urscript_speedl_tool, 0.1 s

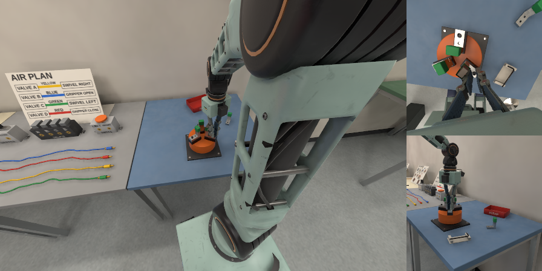R 49 447 430, 0 100 0, 83 0 56, 12. Base. Camera 1391, 0 74 68, 100 0 0

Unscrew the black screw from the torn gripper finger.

speedl(in_tool([0.000, 0.000, 0.000, 0.00, 0.00, -1.96]), a=5)
rq_move(254)
set_base([0.000, 0.000, 0.00])
